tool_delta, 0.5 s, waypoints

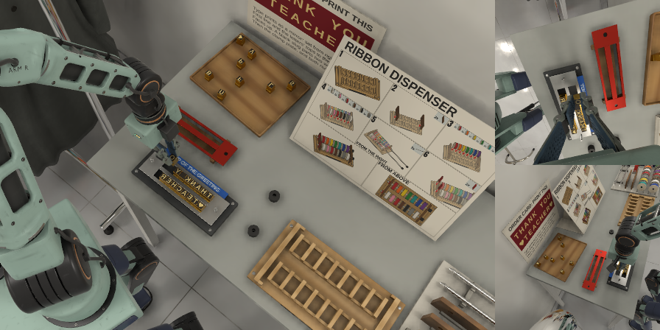R -146 1045 468, 9 99 -5, 60 -2 80, 14. Camera 1129, 3 92 39, 100 -3 0

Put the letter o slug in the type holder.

R502490518501500501494
